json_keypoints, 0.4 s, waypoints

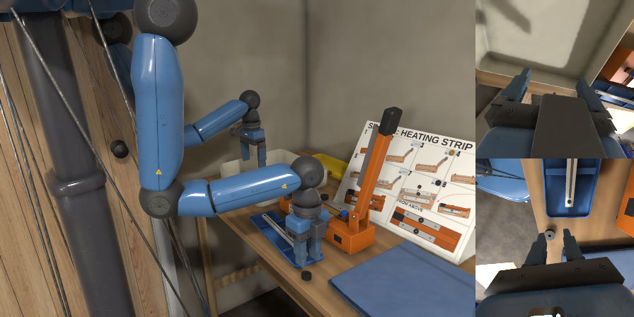R 308 -331 832, 0 0 -100, 100 0 0, 34. L 478 134 913, 0 0 -100, 0 -100 0, 94. Base. Camera -167 -843 1347, 48 81 -34, 84 -53 -8
{"right": {"points": [307.9, -331.2, 952.1, 280.6, -331.3, 832.1, 334.9, -331.3, 832.0]}, "left": {"points": [478.0, 133.8, 1033.0, 477.9, 76.8, 913.0, 477.9, 190.8, 913.0]}, "base": [0.0, 0.0, 0.000]}

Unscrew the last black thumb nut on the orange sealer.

{"right": {"points": [370.0, -286.7, 993.2, 345.6, -274.4, 873.3, 393.6, -300.0, 873.2]}, "left": {"points": [478.2, 133.8, 1032.9, 478.2, 76.8, 912.9, 478.2, 190.8, 912.9]}, "base": [0.2, 0.0, 0.000]}
